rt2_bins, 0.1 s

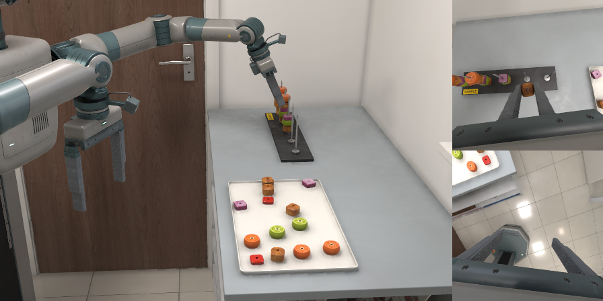R 486 -190 1075, 0 0 -100, 0 -100 0, 128. L 562 711 994, 34 21 -92, 54 -84 0, 32. Base. Camera 1161 -1058 1644, -37 83 -41, 91 41 0

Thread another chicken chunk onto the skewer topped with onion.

0 128 128 128 128 128 128 0 128 145 130 128 128 124 196 128 128 128
